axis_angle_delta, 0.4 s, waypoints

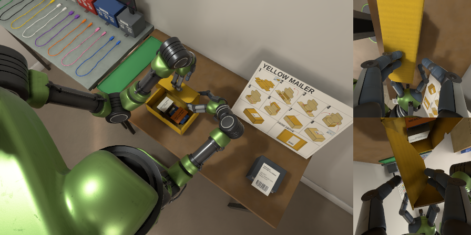R 502 -99 969, -6 93 -37, -98 1 17, 51, tips 0 -32 145, 12 33 146, -12 40 146. L 507 -36 1033, -9 0 -100, 100 -2 -9, 42, tips 0 29 145, 12 -29 146, -12 -30 147. Base. Camera 135 -301 1757, 29 24 -93, 61 -79 -2

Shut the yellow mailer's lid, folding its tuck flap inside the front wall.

right position: -0.7 -5.6 0.0; rotation: 0.30 0.66 -0.69 5.9; gripper: 4.8; thumb: 0.0 -0.1 0.0; index: 0.0 0.0 0.0; middle: 0.0 -0.8 0.0
left position: -2.8 0.4 -2.0; rotation: 0.10 -0.99 0.13 0.2; gripper: 4.0; thumb: 0.0 0.0 0.0; index: 0.0 0.2 0.0; middle: 0.0 0.3 -0.1
base: 0.0 0.0 0.0
